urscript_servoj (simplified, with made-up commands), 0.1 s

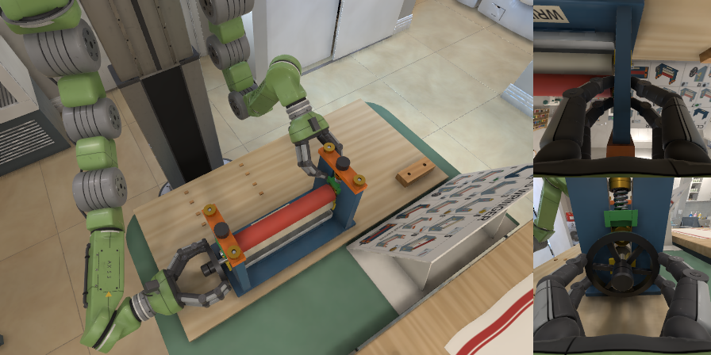R joints 20 27 25 30 143 -143 48, 577 -132 79, 0 100 1, 100 0 0, 93, tips 19 -55 147, 18 55 147, -18 55 147, -18 -54 147. L joints 3 -9 26 130 144 116 50, 532 213 142, 79 1 -62, -1 100 0, 13, tips 18 14 145, 18 -15 145, -18 -17 146, -18 17 146. Torso joints 655. Base. Camera 851 -131 800, -48 26 -83, 51 86 -3
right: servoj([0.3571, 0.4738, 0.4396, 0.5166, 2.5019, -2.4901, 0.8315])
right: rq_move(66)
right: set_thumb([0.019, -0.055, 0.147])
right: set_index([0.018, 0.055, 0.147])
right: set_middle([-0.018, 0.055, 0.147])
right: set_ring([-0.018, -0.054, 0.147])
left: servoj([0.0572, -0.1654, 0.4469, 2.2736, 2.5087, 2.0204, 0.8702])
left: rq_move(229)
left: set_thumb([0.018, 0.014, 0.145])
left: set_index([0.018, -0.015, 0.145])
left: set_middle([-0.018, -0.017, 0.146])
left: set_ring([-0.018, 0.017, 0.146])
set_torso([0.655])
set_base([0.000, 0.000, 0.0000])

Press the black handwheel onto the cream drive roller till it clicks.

right: servoj([0.3357, 0.4486, 0.4517, 0.5425, 2.4775, -2.4458, 0.8141])
right: rq_move(96)
right: set_thumb([0.018, -0.021, 0.144])
right: set_index([0.020, 0.000, 0.136])
right: set_middle([-0.016, 0.001, 0.137])
right: set_ring([-0.016, 0.001, 0.135])
left: servoj([0.0575, -0.1593, 0.4525, 2.2627, 2.5024, 2.0349, 0.8624])
left: rq_move(254)
left: set_thumb([0.018, -0.020, 0.123])
left: set_index([0.018, 0.031, 0.110])
left: set_middle([-0.018, 0.033, 0.108])
left: set_ring([-0.018, -0.034, 0.106])
set_base([0.000, 0.000, -0.0004])
